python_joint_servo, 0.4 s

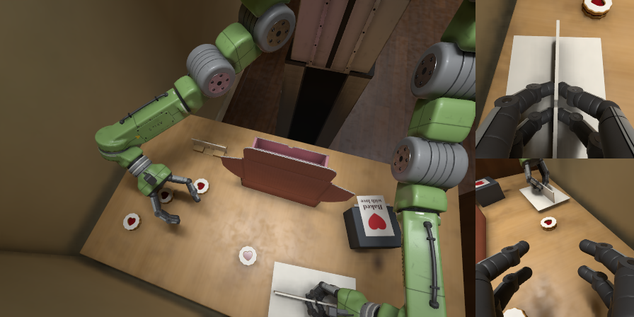R joints 42 -10 65 26 101 -127 30, 481 -281 930, 32 79 -52, 92 -40 -5, 60, tips 18 -38 147, 18 38 147, -18 38 147, -18 -38 147. L joints 6 19 22 46 65 -104 32, 591 119 844, 7 -52 -85, -99 -14 0, 0, tips 18 9 146, 18 -6 147, -18 -6 147, -18 8 146. Torso joints 790. Base. Camera 570 -56 1561, -39 -19 -90, -32 95 -6
right.servo_j([0.726, -0.170, 1.130, 0.453, 1.758, -2.221, 0.528])
right.gripper.move(0.060)
right.move_thumb(0.018, -0.038, 0.147)
right.move_index(0.018, 0.038, 0.147)
right.move_middle(-0.018, 0.038, 0.147)
right.move_ring(-0.018, -0.038, 0.147)
left.servo_j([0.108, 0.324, 0.383, 0.805, 1.128, -1.815, 0.558])
left.gripper.move(0.000)
left.move_thumb(0.018, 0.009, 0.146)
left.move_index(0.018, -0.006, 0.147)
left.move_middle(-0.018, -0.006, 0.147)
left.move_ring(-0.018, 0.008, 0.146)
torso.move(0.790)
base.move(0.000, 0.000, 0.000)

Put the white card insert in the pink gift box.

right.servo_j([0.720, -0.168, 1.132, 0.456, 1.746, -2.216, 0.534])
right.move_thumb(0.018, -0.038, 0.146)
left.servo_j([0.232, 0.292, 0.502, 0.897, 1.342, -2.203, 0.691])
left.move_thumb(0.018, -0.004, 0.140)
left.move_index(0.018, 0.013, 0.137)
left.move_middle(-0.018, 0.014, 0.136)
left.move_ring(-0.018, -0.010, 0.137)
